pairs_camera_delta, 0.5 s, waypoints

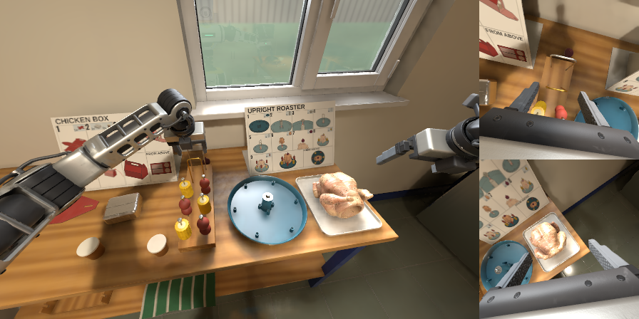R 415 11 405, 12 33 93, 97 16 -18, 110. L -166 -31 581, -5 47 88, 99 -10 11, 76. Base. Head 6 41. Camera 557, 0 -75 -66

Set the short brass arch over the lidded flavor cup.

R: position x=+0 y=+0 z=+0 rotation rx=+0.0 ry=+0.0 rz=-0.1 | L: position x=-4 y=+49 z=+50 rotation rx=-2.0 ry=+0.0 rz=+0.1 | base forward=+0 left=+0 turn_left=+0.0
